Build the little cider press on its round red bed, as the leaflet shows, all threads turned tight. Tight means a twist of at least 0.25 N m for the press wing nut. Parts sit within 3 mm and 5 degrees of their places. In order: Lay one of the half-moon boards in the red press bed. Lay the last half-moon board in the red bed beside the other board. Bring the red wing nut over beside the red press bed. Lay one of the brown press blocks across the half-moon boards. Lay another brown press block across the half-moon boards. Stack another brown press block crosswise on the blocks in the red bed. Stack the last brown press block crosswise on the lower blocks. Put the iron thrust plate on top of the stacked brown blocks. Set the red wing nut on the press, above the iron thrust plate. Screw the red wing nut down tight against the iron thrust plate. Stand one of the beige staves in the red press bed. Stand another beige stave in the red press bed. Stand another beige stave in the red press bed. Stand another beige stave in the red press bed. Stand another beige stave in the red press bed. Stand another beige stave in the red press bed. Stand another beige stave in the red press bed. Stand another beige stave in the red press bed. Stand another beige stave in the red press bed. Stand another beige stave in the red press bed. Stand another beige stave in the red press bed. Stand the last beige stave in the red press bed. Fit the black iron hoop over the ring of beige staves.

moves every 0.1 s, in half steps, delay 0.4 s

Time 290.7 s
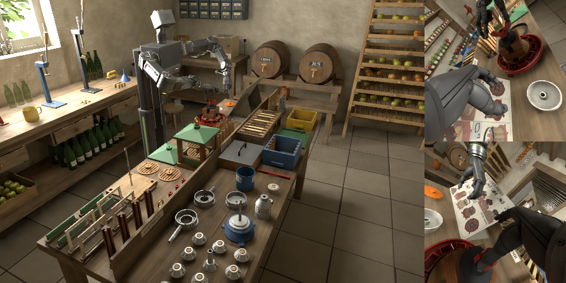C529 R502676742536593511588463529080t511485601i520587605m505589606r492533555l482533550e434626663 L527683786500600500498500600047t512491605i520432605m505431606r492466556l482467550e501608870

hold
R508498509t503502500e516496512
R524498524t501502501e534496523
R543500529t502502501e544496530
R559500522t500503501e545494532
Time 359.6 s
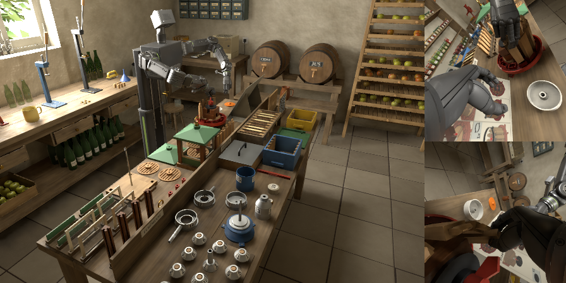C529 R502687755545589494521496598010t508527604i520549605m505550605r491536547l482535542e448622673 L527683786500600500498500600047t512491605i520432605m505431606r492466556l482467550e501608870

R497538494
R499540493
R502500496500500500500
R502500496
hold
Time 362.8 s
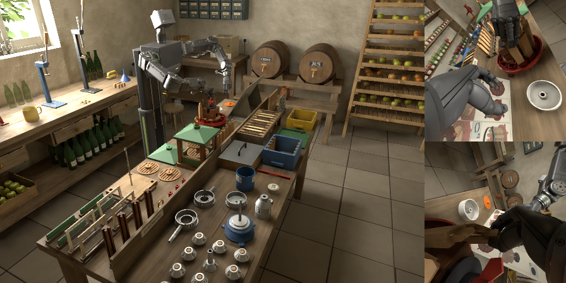C529 R502687756549587497526489596010t508526604i520548605m505550605r491536547l482535542e443629671 L527683786500600500498500600047t512491605i520432605m505431606r492466556l482467550e501608870

hold
hold
hold
R496500501
hold
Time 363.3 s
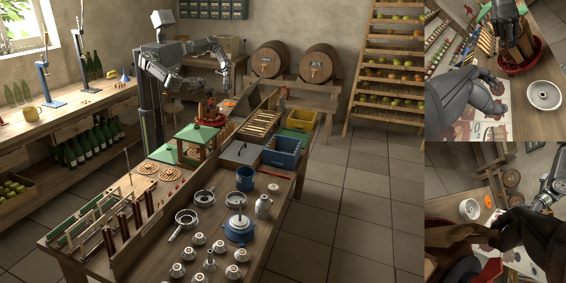C529 R502687756547588496527490596010t507526604i520548605m505550605r491536547l482535542e444628671 L527683786500600500498500600047t512491605i520432605m505431606r492466556l482467550e501608870

R494502503
R496504501
R496506501
R497506500
R497508500
hold
R497504500
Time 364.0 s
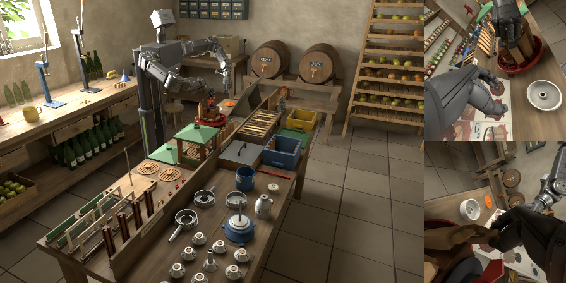C529 R501687756547588496527490596010t507526604i520548605m505550605r491536547l482535542e444629671 L527683786500600500498500600047t512491605i520432605m505431606r492466556l482467550e501608870

hold
hold
R496500498
hold
hold
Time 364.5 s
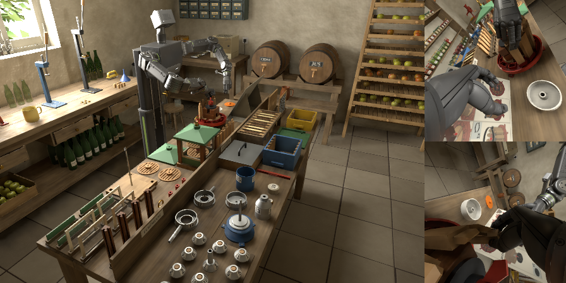C529 R502688756547588496527490596010t507526604i520548605m505550605r491536547l482535542e444630672 L527683786500600500498500600047t512491605i520432605m505431606r492466556l482467550e501608870

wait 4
R496502498
R496506498
R496512498
R496516498
R497516500
R499514499
hold
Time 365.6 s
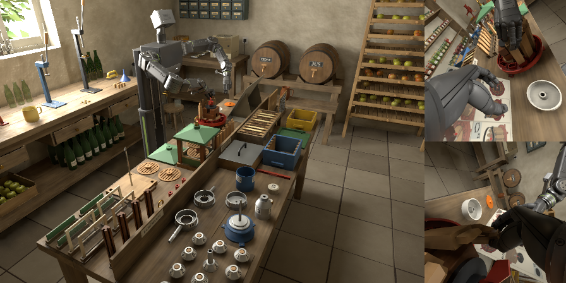C529 R501689756547588496527490596010t507526604i520548605m505550605r491536547l482535542e444630671 L527683786500600500498500600047t512491605i520432605m505431606r492466556l482467550e501608870

hold
hold
Rt503515495i499494497m500492496
Rt501505499i500498499m500497499
Rt500499500i500501500m500501500
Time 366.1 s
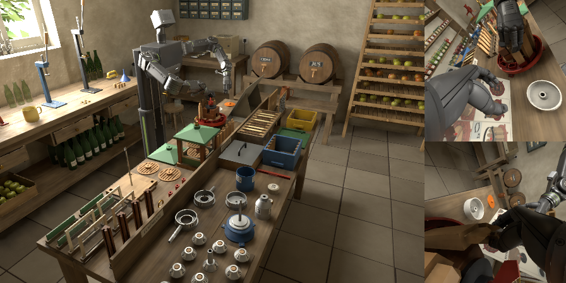C529 R501692756547588496527490596010t507526604i520548605m505550605r491536547l482535542e443632672 L527683786500600500498500600047t512491605i520432605m505431606r492466556l482467550e501608870

Rt500499500i500501500m499501500
R497492500t500499500i500502500m500502500
R496480501t500498500i500503500m500502500
R499462501t501495500i500507500m500507500r500499501l500499501
R499446499500502500500t503495501r500499504
R505438485500508500500t504498501i500505501r500499503l501498504
R513436467500518500500t504500501i500503501r500499505l500499503
R524442434500532500500t503500500i500503501m500502500r500499504l501499505
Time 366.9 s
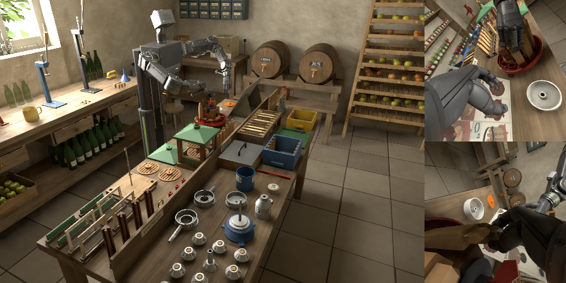C529 R501691756547588496527490596015t507523604i520551605m505552606r491536547l482535542e443632672 L527683786500600500498500600047t512491605i520432605m505431606r492466556l482467550e501608870

R532452405499544501500i500502500r500499504e468468465
R531466380497552500500l501500503
R521480366496558501500r500500502
R506494359496560501500l500500501
R493504357497562503500
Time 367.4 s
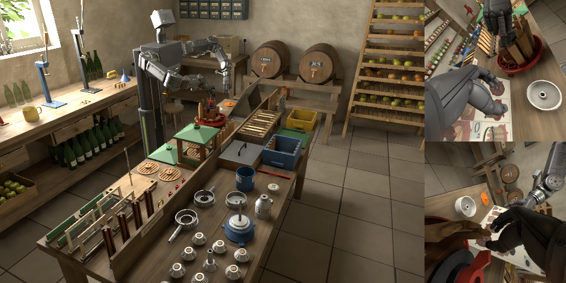C529 R503681752547588492534491594023t512522605i520558606m505559606r491534553l482533547e443626669 L527683786500600500498500600047t512491605i520432605m505431606r492466556l482467550e501608870

R484512352497562503500
R478516352497562503500
R477518350497562503500e430504472
R477518350496564501500e437500476
R478518352497564503500
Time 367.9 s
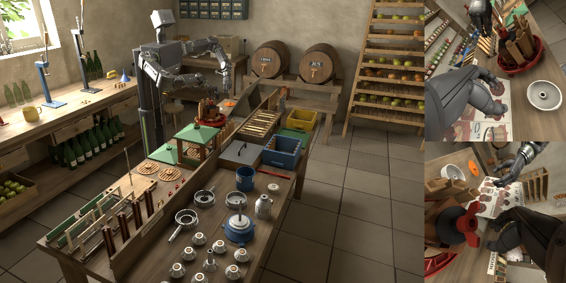C529 R507677727539588474566493575027t512519605i520559605m505560606r491534556l482533550e432624661 L527683786500600500498500600047t512491605i520432605m505431606r492466556l482467550e501608870

R478518352497562503500
R478518352497562503500
R478518349497562503500
R478518349497562503500
R478516349500562503500e478494493
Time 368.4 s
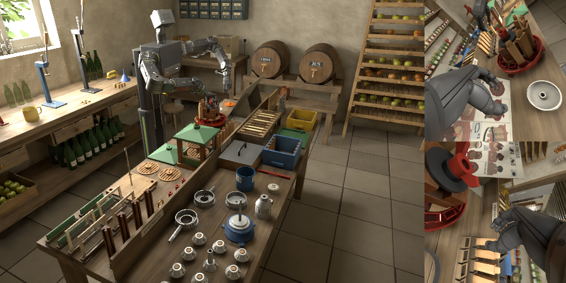C529 R503680697523589460591495542027t512519605i520559605m505560606r491534556l482533550e418625655 L527683786500600500498500600047t512491605i520432605m505431606r492466556l482467550e501608870

R477518350500562503500e489496497
R479516351500562503500e496496498
R479516353498562504500e503500500
R480514363498558504500e510500502
R483512387500546503500
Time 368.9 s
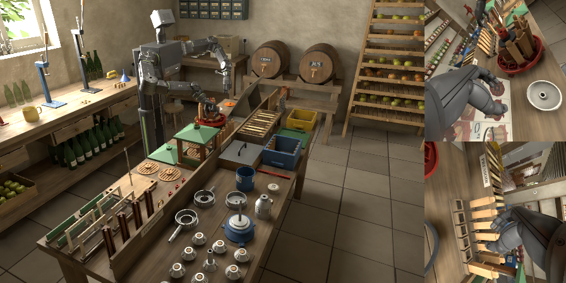C529 R499684668503589454600497502027t512519605i520559605m505560606r491534556l482533550e410625653 L527683786500600500498500600047t512491605i520432605m505431606r492466556l482467550e501608870

R488508416499534501500
R492504450500522500500
hold
hold
hold
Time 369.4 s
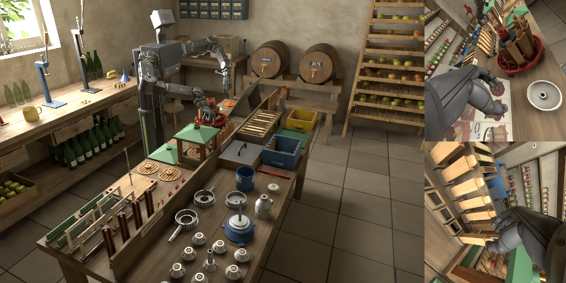C529 R494687641483589457593500463027t512519605i520559605m505560606r491534556l482533550e409625653 L527683786500600500498500600047t512491605i520432605m505431606r492466556l482467550e501608870

hold
hold
hold
hold
R500498503
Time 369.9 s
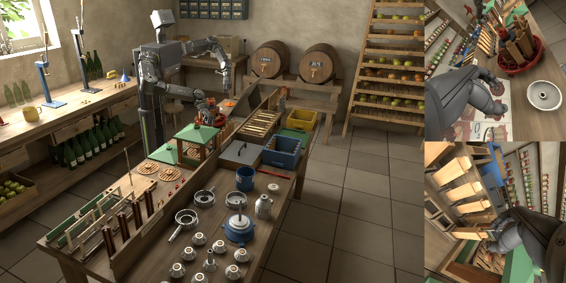C529 R494688634479589459589500454027t512519605i520559605m505560606r491534556l482533550e410625653 L527683786500600500498500600047t512491605i520432605m505431606r492466556l482467550e501608870

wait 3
R499504501
R499512501
R499524501
R499536501t500503500i500497500m500497500
R499542501t500505500i500494500m500494500
R497542500499500501500t500505500
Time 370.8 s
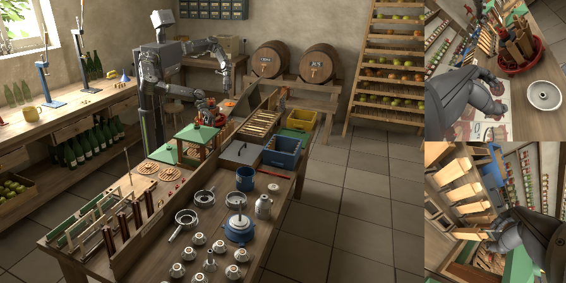C529 R494688635479589459589500454027t512519605i520559605m505560606r491534556l482533550e410625653 L527683786500600500498500600047t512491605i520432605m505431606r492466556l482467550e501608870

R497536500t500505500i500494500m500494500
R497528500t500504500i500494500m500494500
Rt500504500i500494500m500494500
Rt500501500i500498500m500498500
Rt501509497i499496498m500497498r500500499
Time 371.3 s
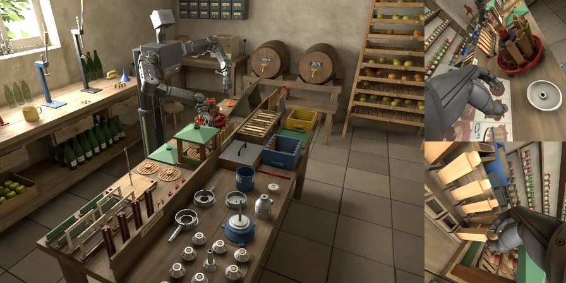C529 R494694635479588459589500454019t512523605i520555606m505555606r491534556l482533550e412628654 L527683786500600500498500600047t512491605i520432605m505431606r492466556l482467550e501608870

Rt502518494i498493497m499494496r500500497l500500498
Rt503523491i498490496m499491495l501500498
Rt503521492
Ri498489496m500490496r500500498l501500498
Rr500500498
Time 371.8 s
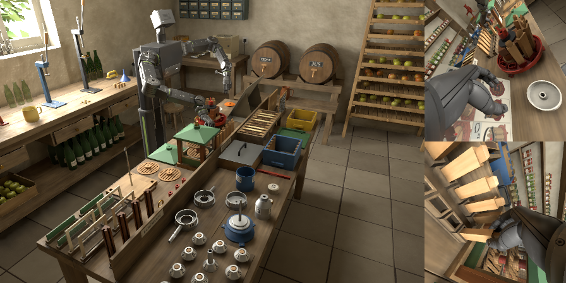C529 R494698635478588458589500455013t512525605i520550606m505551606r491534556l482533550e413630655 L527683786500600500498500600047t512491605i520432605m505431606r492466556l482467550e501608870

Rr500500498l500500498
hold
Rr500500498l500500498
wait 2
R499492501r500501498l500501499
R499482501
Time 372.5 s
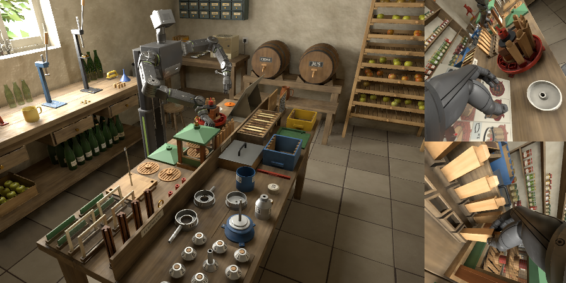C529 R494698635478588458589500455010t512527604i519550605m506550605r492534550l482533545e413630655 L527683786500600500498500600047t512491605i520432605m505431606r492466556l482467550e501608870

R500466508500496500500
R501452518500494500500
R505438544500486500500r500501499l500501499
R508428571500478500500e495470491
R511422598500470500500e499468493
R515420617500466500500e506470495
R517420628500462500500e514474498
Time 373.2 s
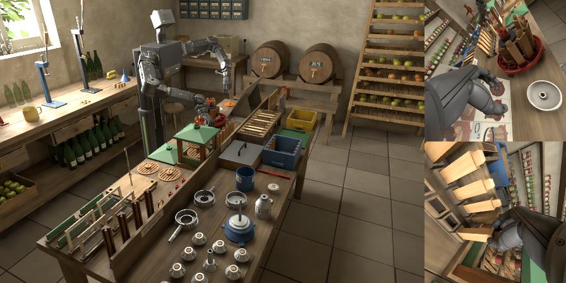C529 R494694635479588458590500456010t512527604i519551605m506550605r492534548l482534544e412628654 L527683786500600500498500600047t512491605i520432605m505431606r492466556l482467550e501608870

R516420632500462500500e523476501
R517420634500460500500
R516422635501460501500
R517430637503460500500e546470509
R518440641503460500500e562450514
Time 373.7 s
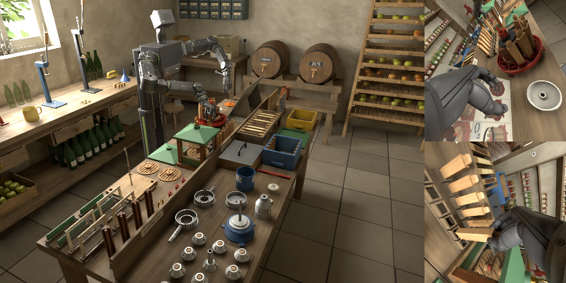C529 R497680653487588454596500473010t512527604i519550605m506550605r492535547l482535543e411623653 L527683786500600500498500600047t512491605i520432605m505431606r492466556l482467550e501608870

R518458644500460500500e577434522
R519474648500460500500e584438529
R519488651500460500500e592440538
R519494651501460501500e593456548 Le504496496
R518498652501460501500e592476556
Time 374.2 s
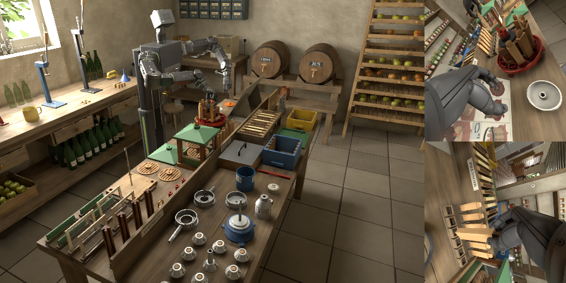C529 R501666679500588453600500499010t512527604i519550605m506550605r492535547l482535543e418617654 L527683786500600500498500600047t512491605i520432605m505431606r492466556l482467550e501608870

R518498652501460501500e588490557
R518498652500460500500e585498563
R519498651501460499500e582502569
R519500651501460499500e579506574
R518504647501460499500e575508578
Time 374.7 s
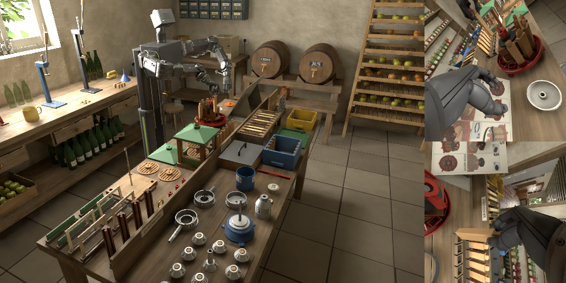C529 R506663708512588454597500526010t512527604i519551605m506550605r492535547l482535543e435607661 L527683786500600500498500600047t512491605i520432605m505431606r492466556l482467550e501607870

R516522629500458500500
R511544607500460500500t501520492i499489496m499490495r500501499
R507576570501460499500e520560531
R500596538501464499500
R497596514501470499500
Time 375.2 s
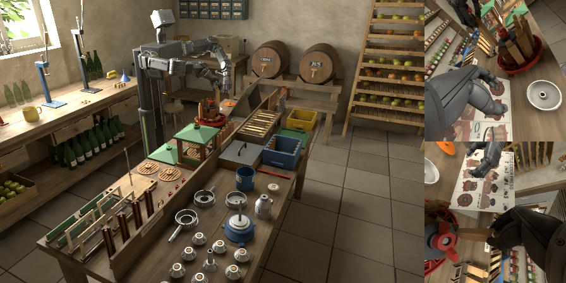C529 R511663737523588459587500550010t512527604i519551605m506550605r492535547l482535543e452607675 L527683786500600500498500600047t512491605i520432605m505431606r492466556l482467550e501608870

R496580501501476499500
R496550498
R496526498
hold
hold
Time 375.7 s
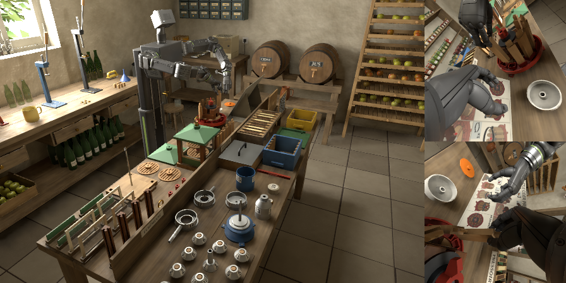C529 R513676752533588466571501570010t512527604i520550605m505551605r492536547l482535543e457617682 L527683786500600500498500600047t512491605i520432605m505431606r492466556l482467550e501608870

hold
hold
hold
Rt503520492i498490496
hold
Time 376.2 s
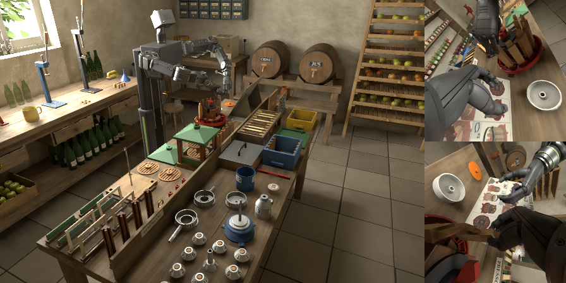C529 R513683752535588468567500575010t512527604i520550605m505551605r492536547l482535543e456621681 L527683786500600500498500600047t512491605i520432605m505431606r492466556l482467550e501608870

R496498498
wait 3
R496498498
R494500497
R492502494501502499500
R490504493502502496500
R490504493
R492504494500502497500
hold
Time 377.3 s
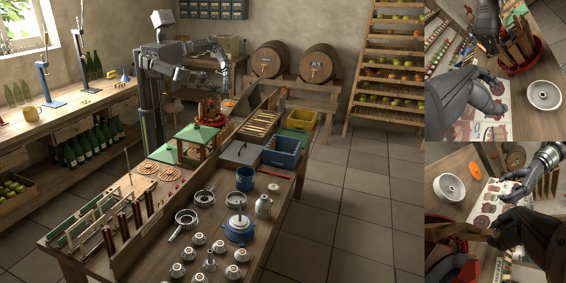C529 R513683752535588468567500574010t512527604i520550605m505550605r492536547l482535543e455621681 L527683786500600500498500600047t512491605i520432605m505431606r492466556l482467550e501608870

hold
hold
hold
hold
R497500500t504520493
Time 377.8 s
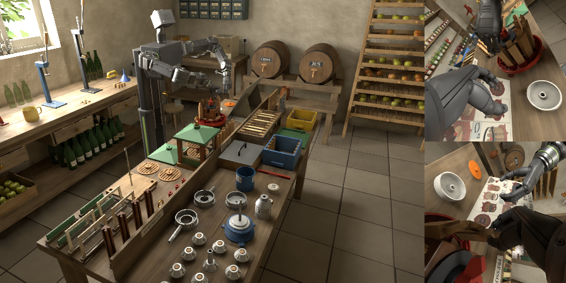C529 R512684751536588469568498574010t512527604i520550605m505550605r492536547l482535543e454622680 L527683786500600500498500600047t512491605i520432605m505431606r492466556l482467550e501608870

R497504500
R496508501
R497512500
R497516500
R497522500
R497524500
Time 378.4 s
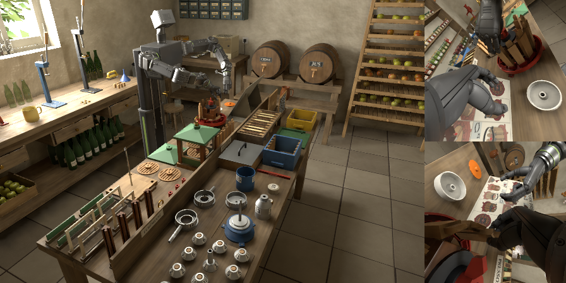C529 R512684751536588468568499573010t513527604i520550605m505550605r492536547l482535543e454623680 L527683786500600500498500600047t512491605i520432605m505431606r492466556l482467550e501608870

R497522500501500499500
R497516500
R497510500
hold
hold
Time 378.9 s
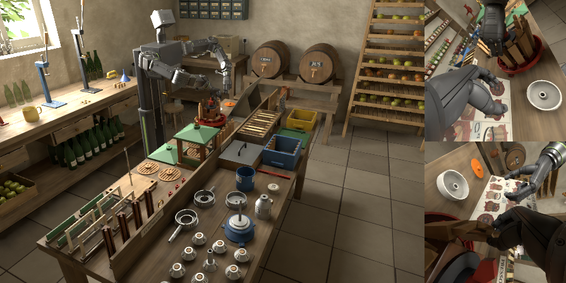C529 R511688751536588468568499573010t513527604i520550605m505550605r492536547l482535543e454625681 L527683786500600500498500600047t512491605i520432605m505431606r492466556l482467550e501608870

hold
Rt502511497i499495498m500495498
Rt501500500i500500501m500499500
Rt500499500i500501500m500501500
R496500498t500499500i500502500m500502500
R496492498t500499500m500502500
R497482500t500498500i500503500m500503500
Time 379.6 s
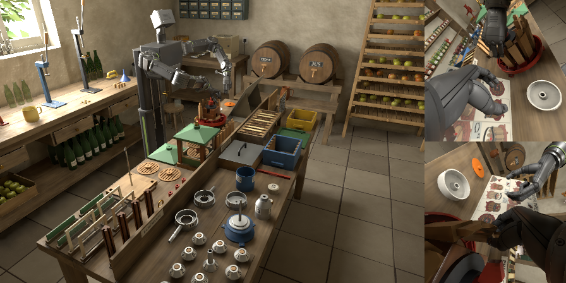C529 R512690751537588469568498573011t512526604i520550605m505551605r492536547l482535543e454627681 L527683786500600500498500600047t512491605i520432605m505431606r492466556l482467550e501608870

R499466499t501495500i500506500m500506500r500499503l500499502
R503454494500504500500t501498500i500503500m500502500l501498503e506464495
R510452475503514503500t501496500i500505500m500505500r500498506l501498504
R516460453507526507500l500499502
R526476419512542510500r500500503l500500502
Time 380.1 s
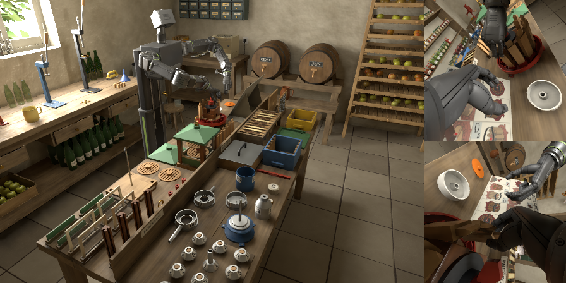C529 R511689751536588469568498573017t512524605i520553605m505554605r492536547l482535543e453627681 L527683786500600500498500600047t512491605i520432605m505431606r492466556l482467550e501608870

R533490394518554513500r500500503
R536502374521564514500r500500502
R538506364523568514500l500500501e465504465
R540510360524570511500r500500501l500500501e469502469
R540510360525570510500l500500501
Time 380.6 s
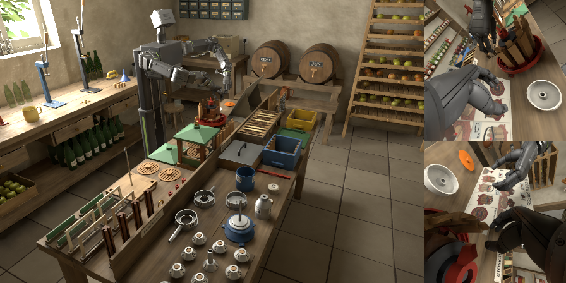C529 R515682743528590468578498563027t513519605i520559605m505560605r492534553l482533547e453621678 L527683786500600500498500600047t512491605i520432605m505431606r492466556l482467550e501608870

R538510359525570507500l500500501
R537510357525570504500l500500501
R537510357525570501500
R536510359526570498500l501500501
R534510363526568495500
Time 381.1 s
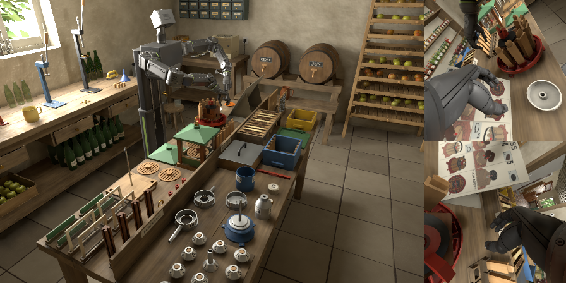C529 R522684717507597475598499522028t513519605i520559605m505560605r492534555l482533549e446622671 L527683786500600500498500600047t512491605i520432605m505431606r492466556l482467550e501608870

R531510371524564494500e493510498
R524508393519552494500
R519504420513540493500
R509504451
R504502478503512497500
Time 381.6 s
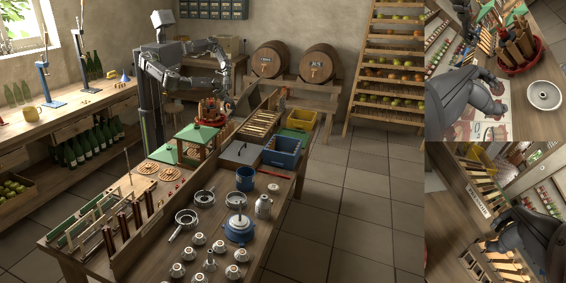C529 R529686691498600492597500475028t513519605i520559605m505560605r492534555l482533550e441625667 L527683786500600500498500600047t512491605i520432605m505431606r492466556l482467550e501608870

R500500492
hold
hold
R497498500
hold
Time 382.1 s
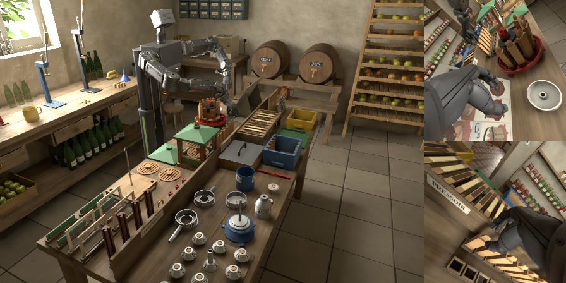C529 R533687679500600500589500455028t513519605i520559605m505560605r492534555l482533550e440626667 L527683786500600500498500600047t512491605i520432605m505431606r492466556l482467550e501608870

R497504500
R497512500
R497524500
R496534498t500503500i499497500m500497500
R496542498t500505500i499494500m500495500
R496544498t500505500m500495500
R497538500t500505500i500494500m500494500
R497528500t500504500i500494500m500494500
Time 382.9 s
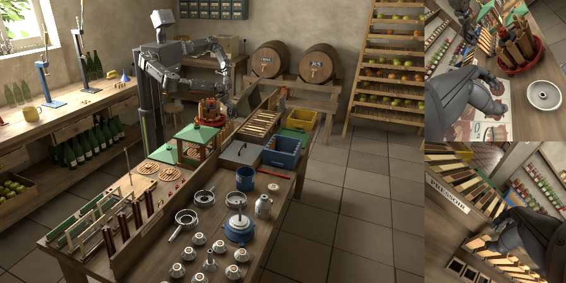C529 R533689678500600500589500455028t513519605i520559605m505560605r492534555l482533550e441627668 L527683786500600500498500600047t512491605i520432605m505431606r492466556l482467550e501608870

Rt500504500i500494500m500494500
Rt499500500m500494500
R497502500t500508497i500497498m500497498
Rt502517494i499494497m500495496r500500498l500500498
Rt503524491i498492496m499493495
